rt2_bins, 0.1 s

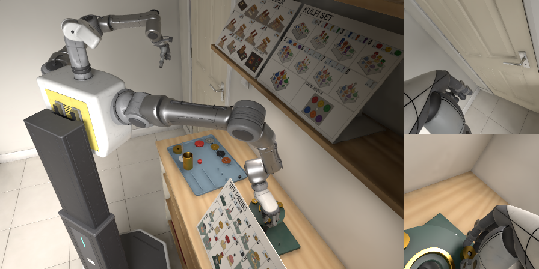R 211 -729 119, 0 0 -100, -55 -84 0, 18, tips 15 32 135, 26 66 135, 6 66 135, -11 46 60. L 661 82 488, 0 0 -100, -94 -35 0, 104, tips 9 10 133, 25 -112 135, 6 -113 135, -11 -113 131. Base. Camera -555 -843 1083, 70 39 -59, 49 -87 1

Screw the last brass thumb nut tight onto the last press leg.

0 128 128 128 128 128 93 248 128 130 128 128 127 128 128 127 128 128 128 128 128 128 128 128 128 128 0 128 128 128 128 128 128 128 128 128 128 128 128 128 128 128
